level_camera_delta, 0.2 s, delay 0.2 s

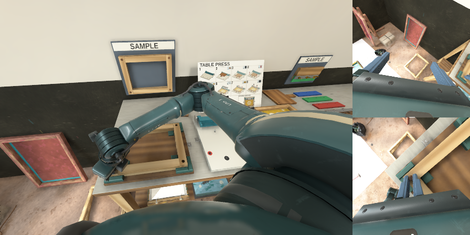R -232 448 224, -34 93 14, 37 -1 93, 10. L -514 184 -97, -54 66 53, 75 9 66, 110. Base. Head -37 41. Camera 504, 0 66 75, 100 0 0

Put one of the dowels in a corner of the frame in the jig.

R500500500500499500515 L500500500 B500500500
